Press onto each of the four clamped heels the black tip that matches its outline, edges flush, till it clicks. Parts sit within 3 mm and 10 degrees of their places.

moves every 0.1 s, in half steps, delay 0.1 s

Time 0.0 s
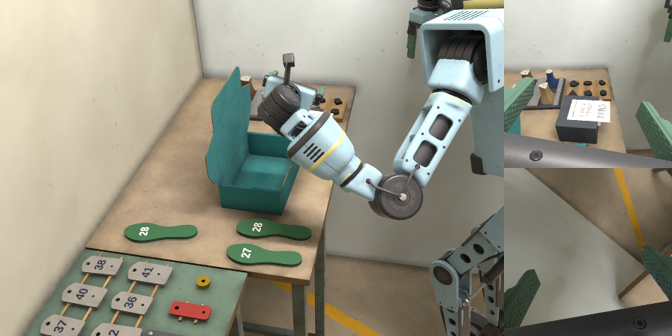C537 R617687632499600500420499440110e668574630 L519665556525525594591526469110e563694477

hold
B500501501
B501504504
B502507507
B502511511
B503515514
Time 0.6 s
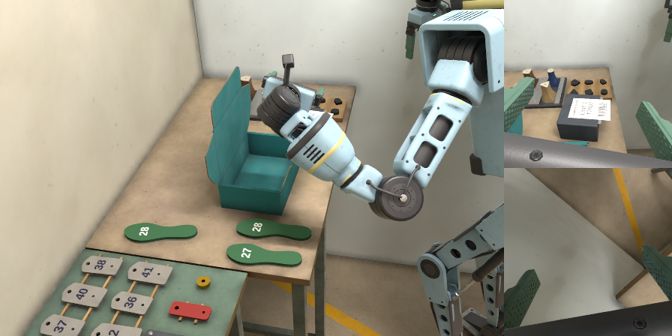C537 R615687631499600500421499439110e666574630 L518665554524525594592526470110e563694476

B504518518
B504521521
B505524524
B505527527
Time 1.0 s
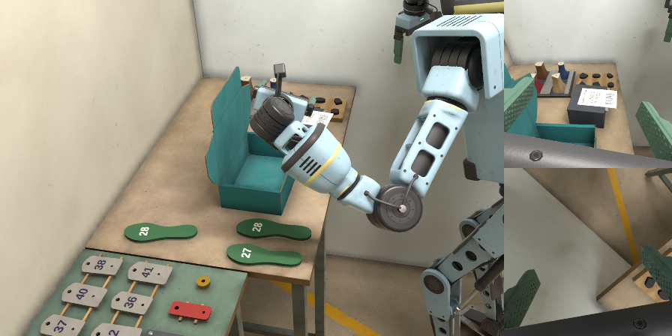C537 R604687625499600500424499435110e655574626 L511665543518525595593526475110e560694467

B506529529
B506531531
B506533534
B507535536
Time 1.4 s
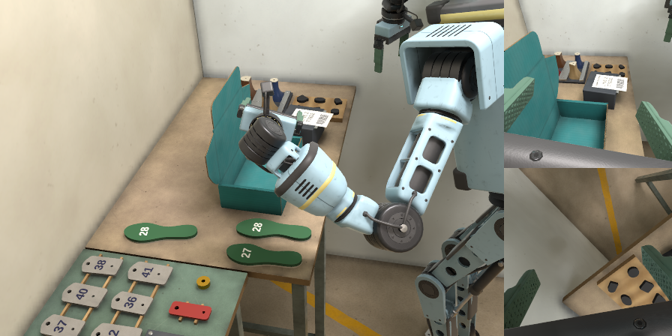C537 R584687612499600500431499428110e632574617 L500665520509525596595526484110e556694448

B507537537
B507538537
B507539538
B507539538
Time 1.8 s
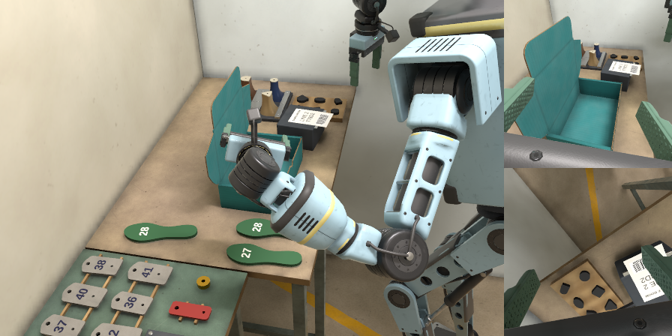C537 R566687597499600500438499421110e616574608 L491665498499525597596526494110e555694433

B507538538
B507538538
B507537538
B507536537
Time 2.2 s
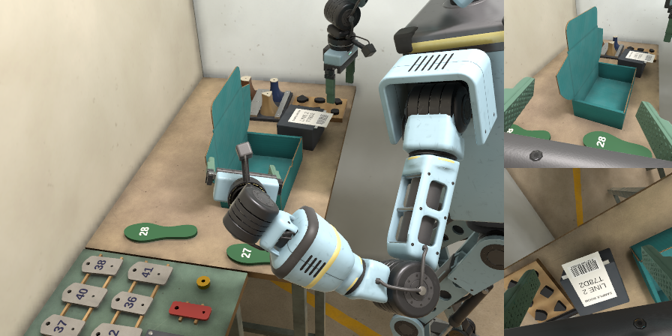C537 R546687577499600500448499415110e595574594 L484665470488525596596526505110e554694413

B507535535
B506534533
B506531531
B506529529
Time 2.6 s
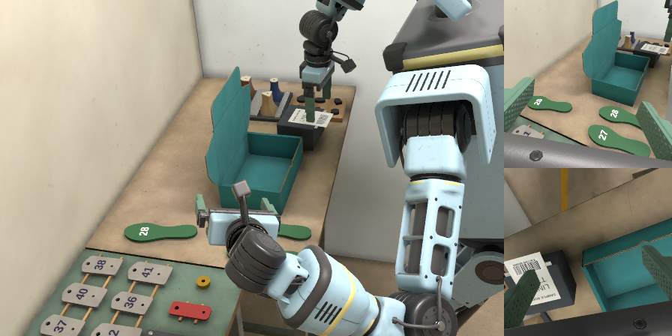C537 R530687557499600500458499409110e577574579 L480665443478525594595526516110e556694395

B505526526
B504523524
B504520521
B504518517
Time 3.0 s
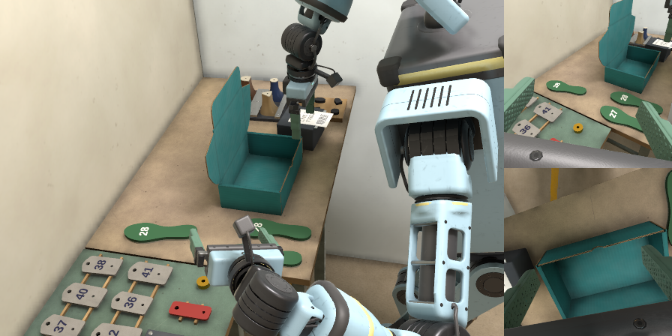C537 R520687540499600500465500406110e565574566 L479665423470525592594526524110e559694381

B503514514
B502510511
B502507507
hold
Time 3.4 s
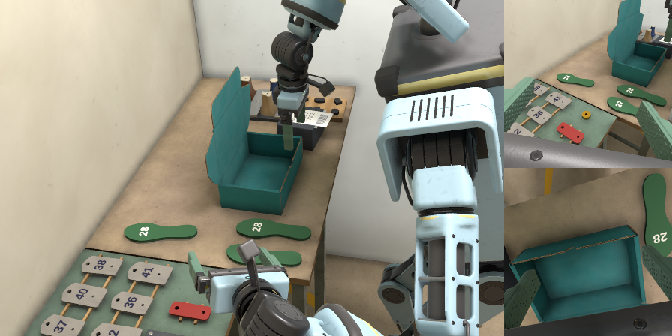C537 R515687531499600500470500405110e558574559 L480665412466525591592526528110e561694374

hold
hold
hold
hold
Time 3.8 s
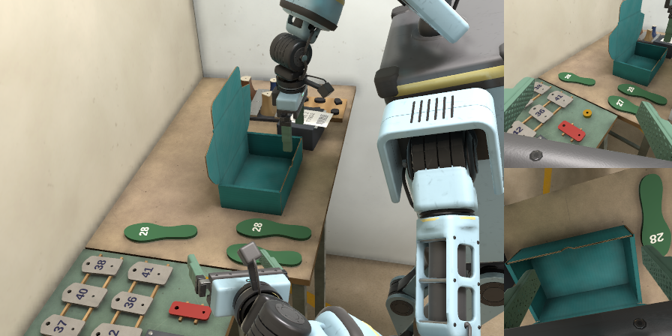C537 R514687530499600500470499405110e558574558 L480665411465525590592526528110e561694373

hold
hold
hold
R502502496498502500500
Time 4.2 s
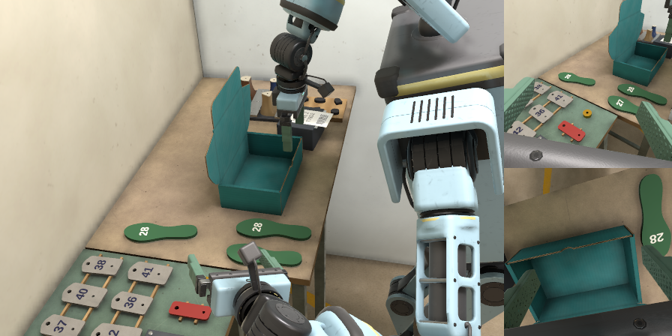C537 R514687530499600500470499405110e558574558 L480665411465525590592526528110e561694373

R505502492494504497500e494506519
R505504489492506497500e488510531
R506504487488506497500e488512535
R506504485486508496500e487514541
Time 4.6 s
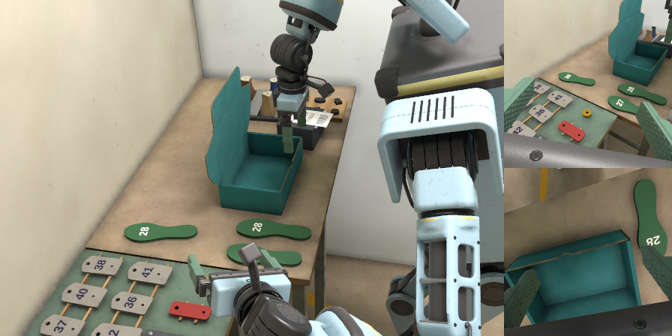C537 R515687528501600495467496406110e556576561 L480665411465525590592526528110e561694373

R508504483485510494500e484520549
R508502479483512494500e484524557
R508502479481516492500e483530562
R506500481479518492500e484538569
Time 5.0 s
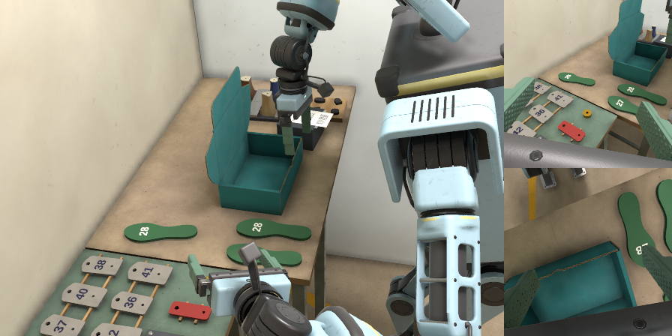C537 R517688524504598483459486410110e553579572 L480665411465525590592526528110e561694373

R504500482479520492500e488542575
R504496484477522491500e491548580
R499494488475526491500e495554582
R495494493475528491500e499560582
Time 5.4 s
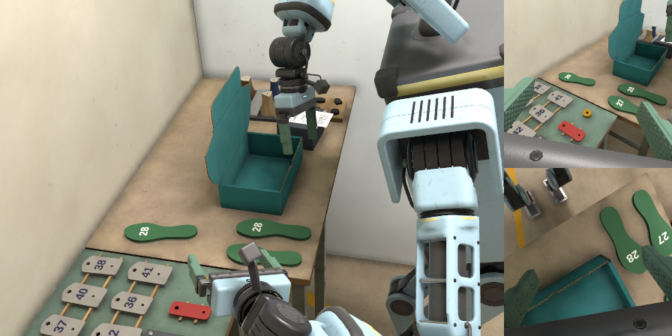C537 R518687520506593463441473423110e550592592 L480665411465525590592526528110e561694373

R492494501475532489500e505570585
R489492507473536487500e512576586
R486494517473538487500e521580585
R481494526475540487500e531582582 Le498502500
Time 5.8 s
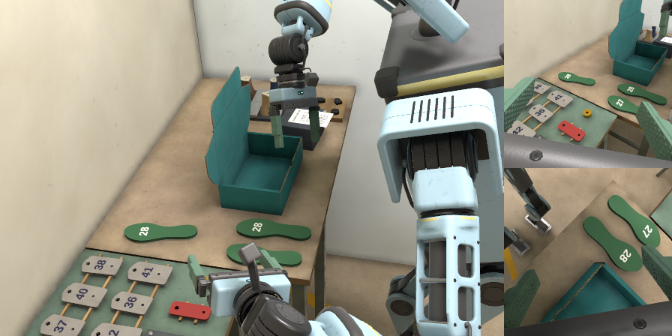C537 R516685521503584446424467444110e551603606 L480665411465525590592526528110e561694373

R480500536476544485500e541586579
R477502548477548485500e552582572
R477510560479548486500e561582567
R480514570480550484500e570580560
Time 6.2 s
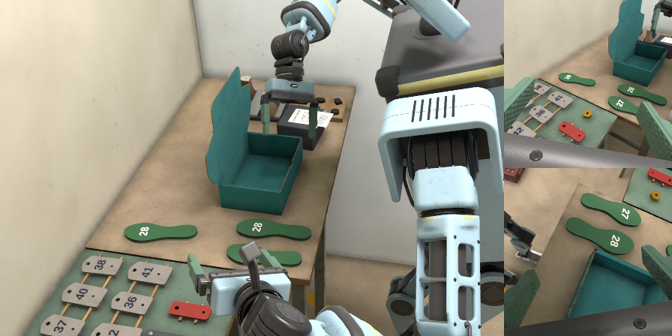C537 R511685530491574433407470479110e560621623 L480665411465525590592526528110e561694373

R483516579482552484500e579572553
R488522589486554482500e587564546
R493530598488556481500e589558536
R500530605488556483500e595544529
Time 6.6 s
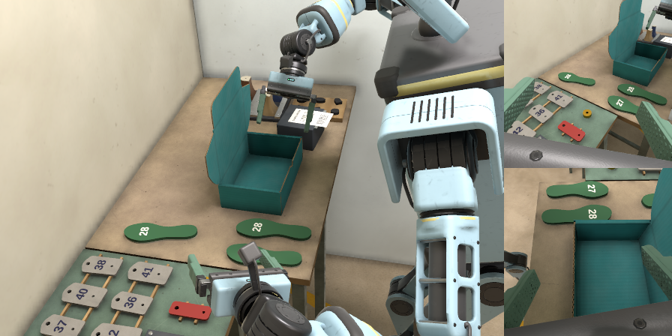C537 R507689548473567431404482521110e577637635 L480665411465525590592526528110e561694373

R510536608490554483500e600536523
R518536611494554483500e599528515
R524534613498552482500e594516509
R532534612498550482500e588508502
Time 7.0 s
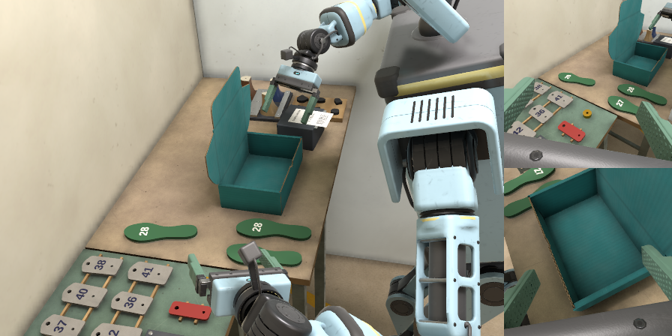C537 R510698576453568444422499563110e604646641 L480665411465525590592526528110e561694373

R538532611500548484500e587500498
R544528608504546486500
R549522602506544487500
R552518594506542487500
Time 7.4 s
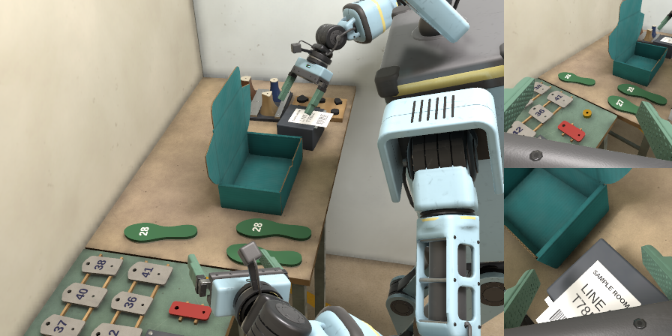C537 R518703597445574460446505584110e618646640 L480665411465525590592526528110e561694373

R551514586505538489500
R549508580507532491500
R548506572507528491500e546472485 Le498500500
R543502561507526491500e540472486
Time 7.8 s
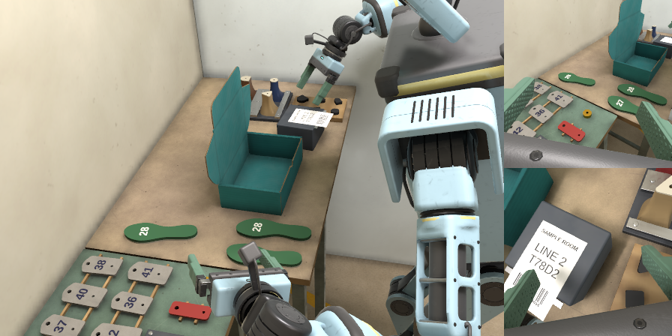C537 R529706615443580479471505596110e632641637 L480665411465525590592526528110e561694373

R538500553507524493500e530474487
R531498544507518495500e527478489
R526496535504514496500e521482490
R521500527504512496500e513484493
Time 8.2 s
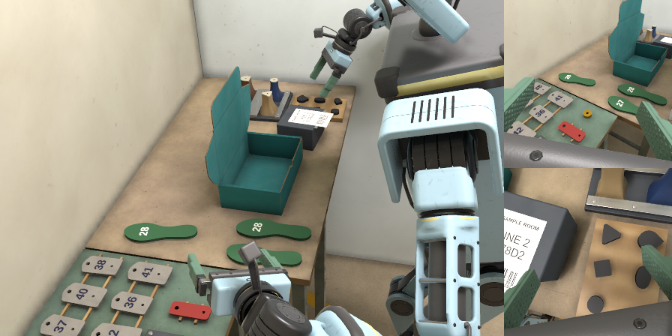C537 R537706626445583491487501599110e640635634 L480665411465525590592526528110e561694373

R514498518e509488495
R507500509502502498500
hold
hold
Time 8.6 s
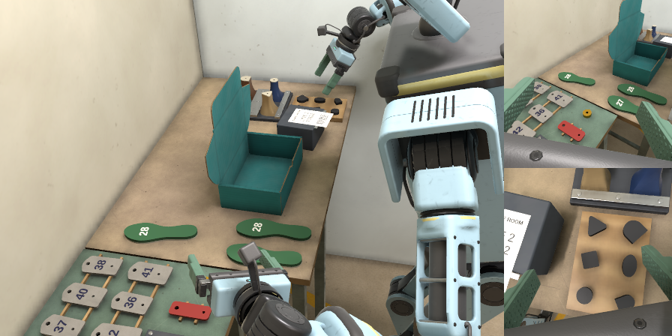C537 R539706630446584496491500600110e642633633 L480665411465525590592526528110e561694373

hold
R496508498498500500460
R491518495498500500460
R485532494500500500460
R482546496500500500460
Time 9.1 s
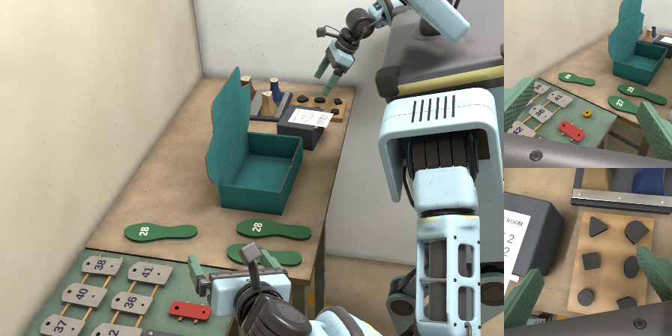C537 R538708629446584495491500600093e640634634 L480665411465525590592526528110e561694373

R480564496500500500460
R483574494500500500474
R489564495
R496544498
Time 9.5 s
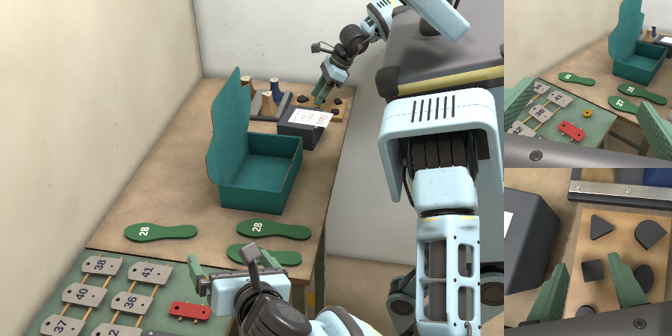C537 R534721628446584495491501600038e633640637 L480665411465525590592526528110e561694373

R500526500
R500514500
R500506500
hold
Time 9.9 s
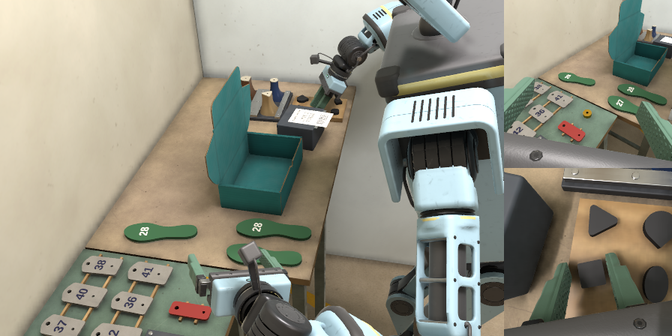C537 R533727628446584495491500600038e630642638 L480665411465525590592526528110e561694373

hold
R500500500500500500462
hold
hold
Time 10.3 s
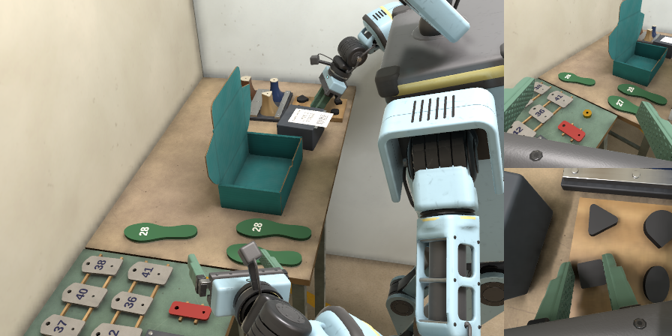C537 R533728628446584495492500600026e630642638 L480665411465525590592526528110e561694373

hold
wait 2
R500484498
R498468498
R492450501500504502500
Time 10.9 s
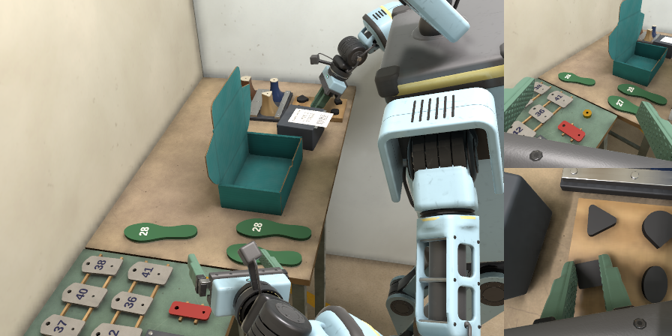C537 R533727628446584495492500600024e630642638 L480665411465525590592526528110e561694373

R481442504500510500500
R461434510500514500500
R438432515500514500500
R421442519500516500500
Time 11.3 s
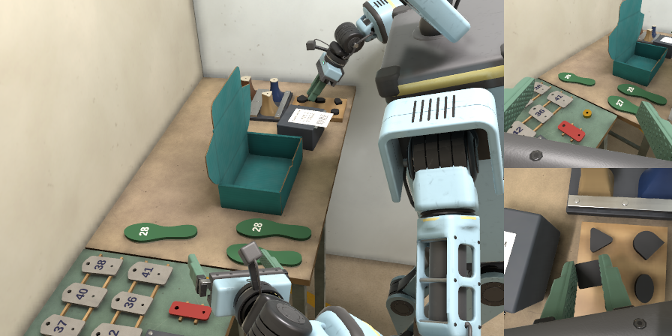C537 R527712629445584499499501600024e629641638 L480665411465525590592526528110e561694373

R411456520500516500500
R407472522502516500500
R405484522502516500500
R403494521502516502500e407530502
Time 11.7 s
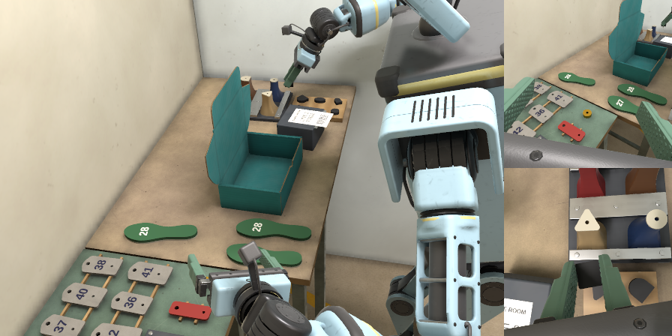C537 R511704633446584504509501600024e617647640 L480665411465525590592526528110e561694373

R403502521502516502500
R415508519502514500500
R430512516500512500500
R448512512500510502500
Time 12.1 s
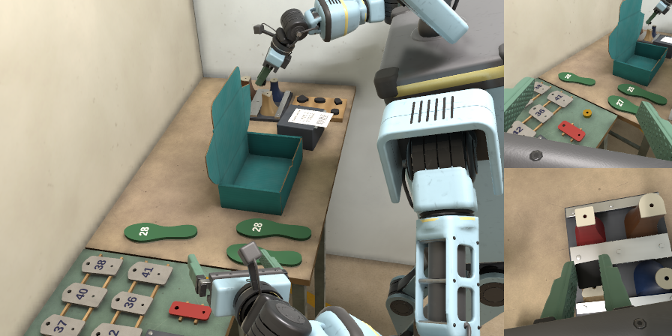C537 R490704637447584511520500598024e597654639 L480665411465525590592526528110e561694373

R467512508502508502500
R481508504
R492506503500502500500
R496502502
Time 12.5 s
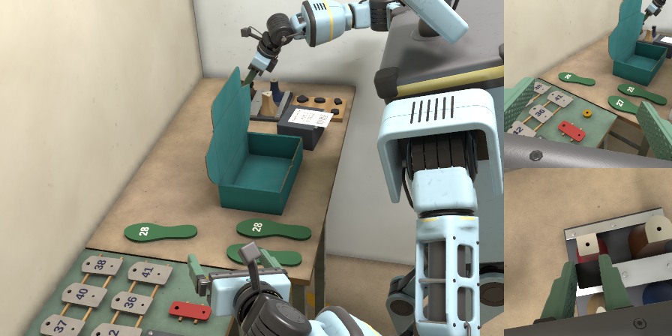C537 R482706639447584514526501597024e588657637 L480665411465525590592526528110e561694373

hold
hold
hold
R489500505
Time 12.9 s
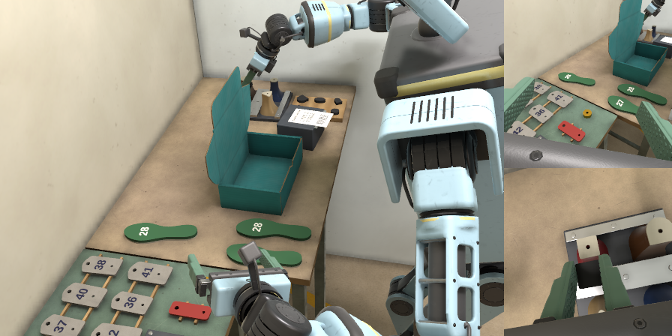C537 R481706639447584514526501596024e588657637 L480665411465525590592526528110e561694373

R477502507
R467504508
R465506510502498500500
R475504509
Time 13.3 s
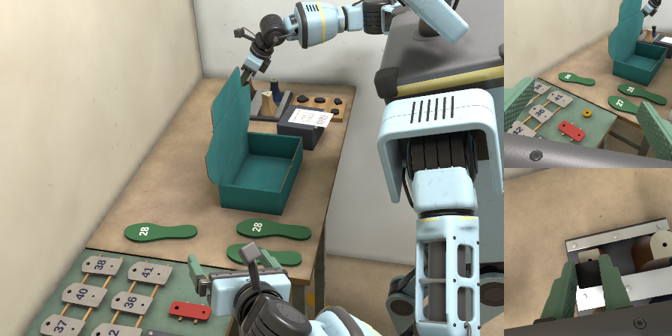C537 R475707641447584514526500597024e581658635 L480665411465525590592526528110e561694373

R485504504
R494506501500500500500
R500508500
R502510500
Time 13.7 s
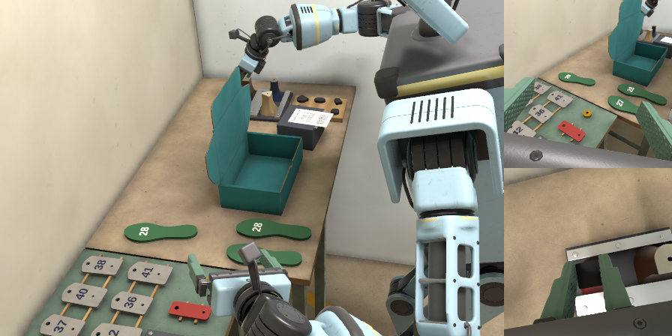C537 R473708642447584514525500597024e580659634 L480665411465525590592526528110e561694373

R500512500
R500518500
R502526498
R502534498
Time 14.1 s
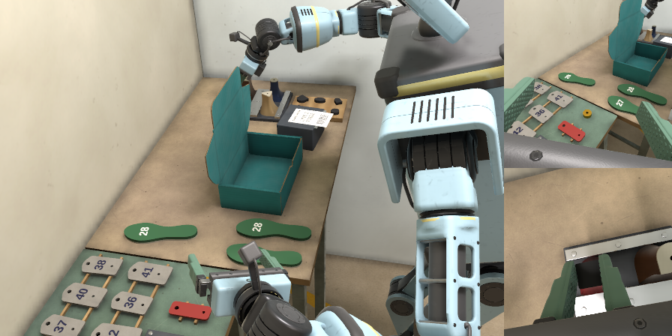C537 R473710642447583514526500597024e580660634 L480665411465525590592526528110e561694373

R502538498
R500536498
R502530498
R502518498
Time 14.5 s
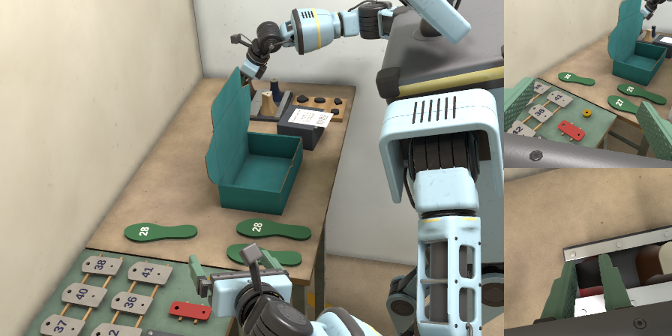C537 R473712642445582514526500597024e580661634 L480665410465525590592526528110e561694373

R500506498
R500500498
R500494498
hold
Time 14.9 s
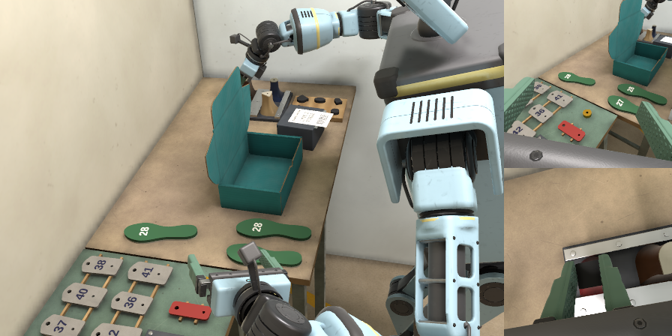C537 R473712642446583514525500597024e580661634 L480665411465525590592526528110e561694373

hold
R500494498500500500517
hold
hold
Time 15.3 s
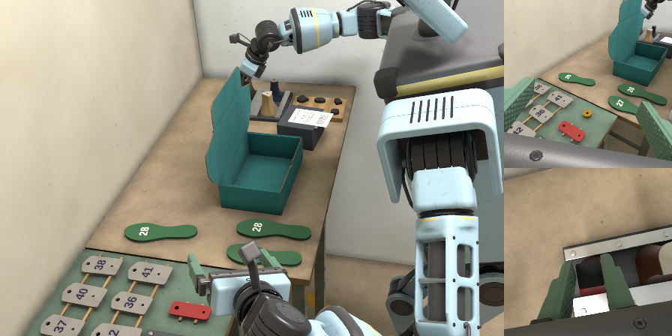C537 R473711642447583514525500597035e580660634 L480665411465525590592526528110e561694373

hold
R502494502
R500478502
R517472496500498498500e515480508
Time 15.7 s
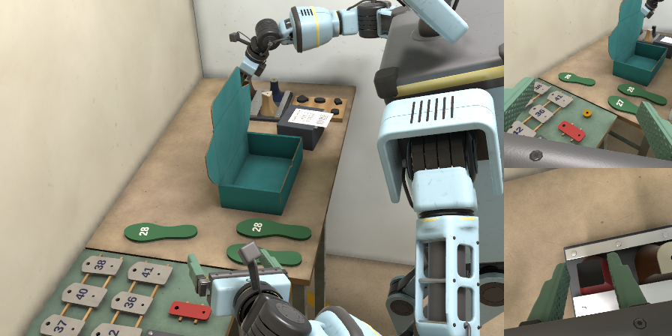C537 R473709642447584514525500597041e580660634 L480665411465525590592526528110e561694373

R548482487500496498500
R576490482500494500504
R595500478498494500500
R603498475498496500500
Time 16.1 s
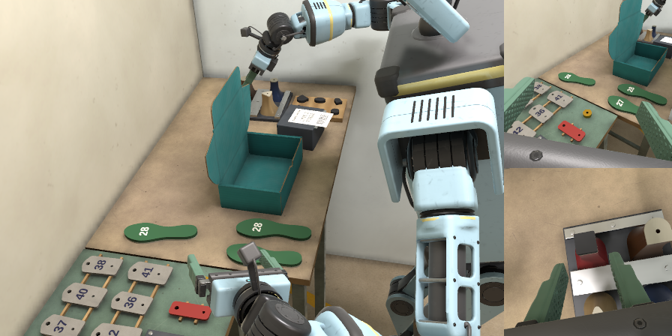C537 R485706639447584512522500597045e589656637 L480665411465525590592526528110e561694373

R606502474500496498500
R606506474500496498503
R605510476498496500500
R607514476498496500500
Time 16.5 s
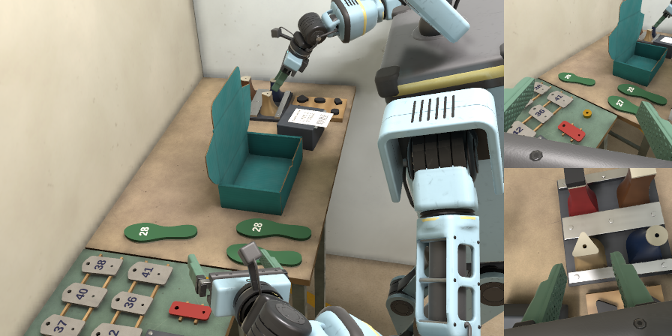C537 R511707633447584511519500598048e616648640 L480665411465525590592526528110e561694373

R607516476498496498500
R605520476498496498500
R604524473500494498500
R595528476e567458475
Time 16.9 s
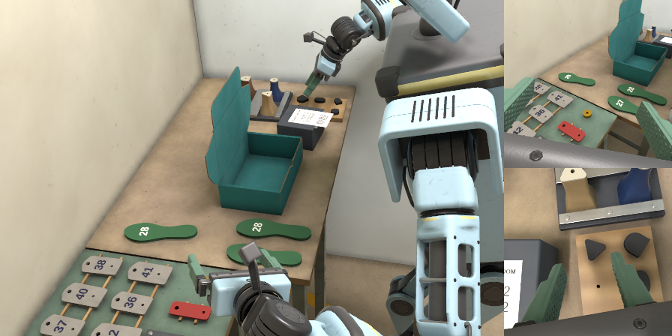C537 R531711628447584509517500599048e630640638 L480665411465525590592526528110e561694373

R581528481498496500500e553468476
R562526485e538478480
R544522489500498498500
R527516493500498498500
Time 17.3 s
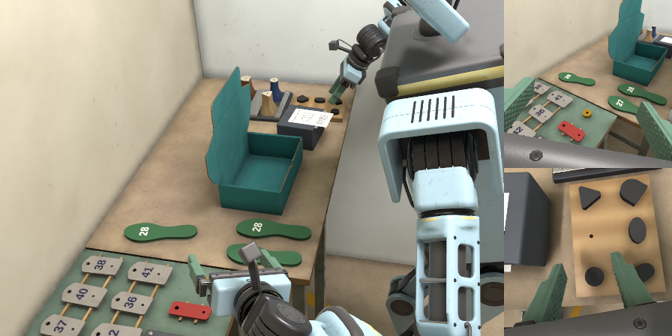C537 R548717624447585508515500599048e642632633 L480665411465525590592526528110e561694373

R514510498
R506506499
hold
hold
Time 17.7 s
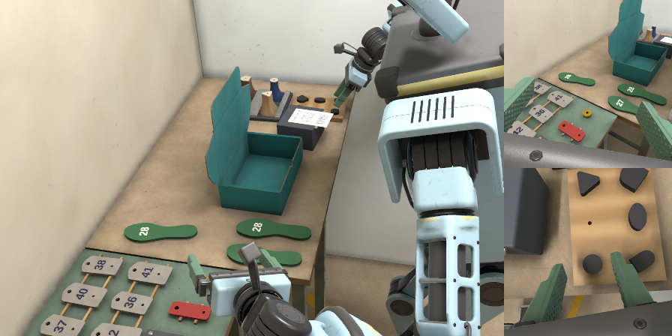C537 R550718624448585507514500599048e644631632 L480665411465525590592526528110e561694373

hold
R492518503500500500496
R485534506500500500490
R487540505
R494536501
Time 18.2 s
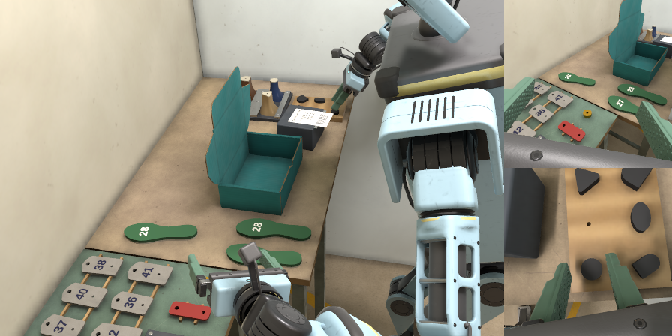C537 R548723625448585507514500599038e641634633 L480665411465525590592526528110e561694373

R498526502
R500514502
R500508500
hold
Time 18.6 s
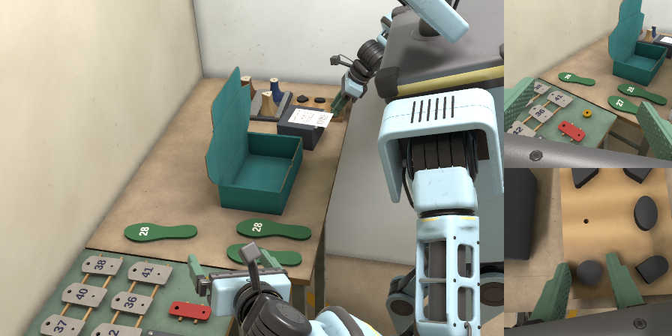C537 R548728625448585508514500599038e638637635 L480665411465525590592526528110e561694373

hold
R500500500500500500462
hold
hold
hold
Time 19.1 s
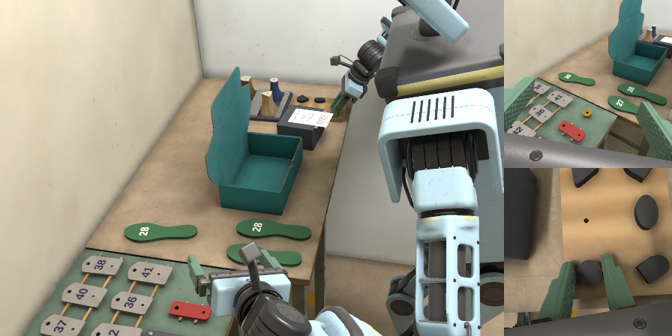C537 R548728625448585507514500599025e638637635 L480665411465525590592526528110e561694373

hold
hold
R498484500
R498466500
R493450507
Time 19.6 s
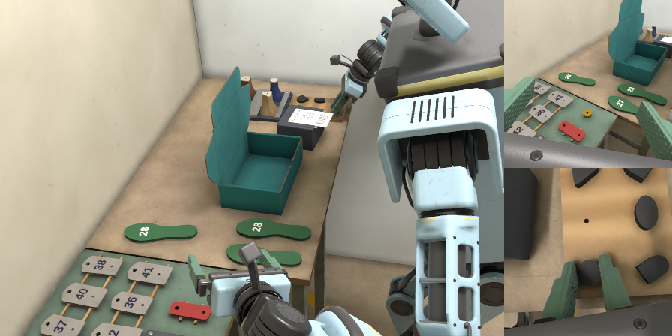C537 R548727625448585508514500599024e639636635 L480665411465525590592526528110e561694373

R482440516
R460436532
R440438550
R427452560
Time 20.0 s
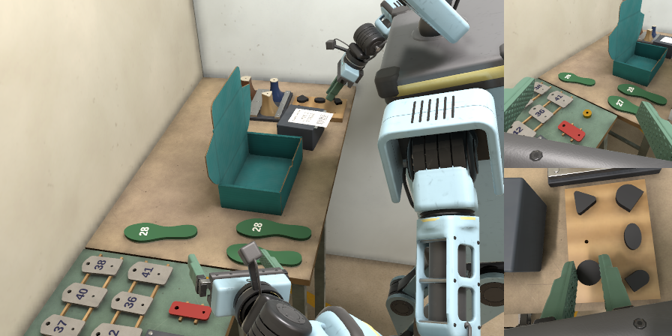C537 R543714629448585508514500599024e641633634 L480665411465525590592526528110e561694373

R420466566
R418480567
R418488567
R427498560
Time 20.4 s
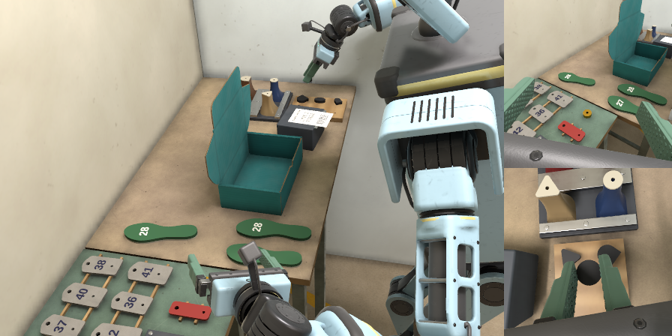C537 R524706644448585507513500599024e626642639 L480665411465525590592526528110e561694373

R440502552
R455504539
R469506527
R482506516
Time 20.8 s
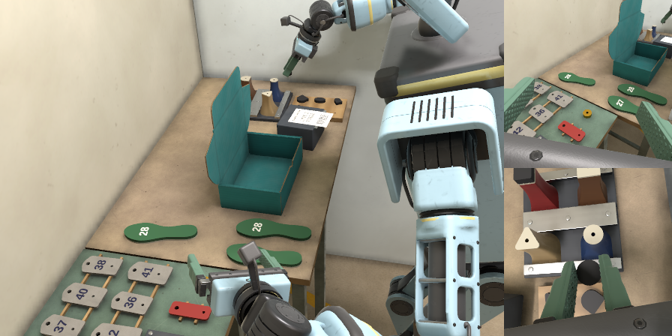C537 R513706653447585507513500599024e618648640 L480665411465525590592526528110e561694373

R491502507
R498500504
hold
hold
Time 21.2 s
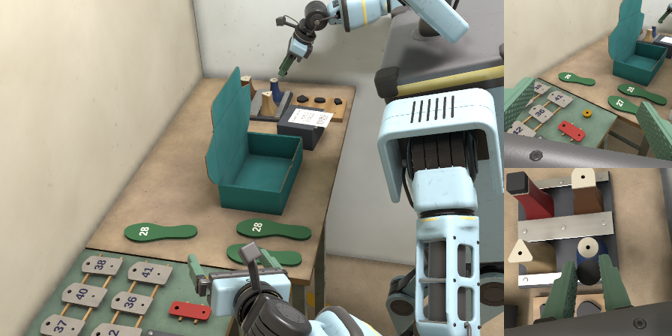C537 R510706656447585507514500599024e615649640 L480665411465525590592526528110e561694373

hold
R490502501
R477502504
R467504504e470508501
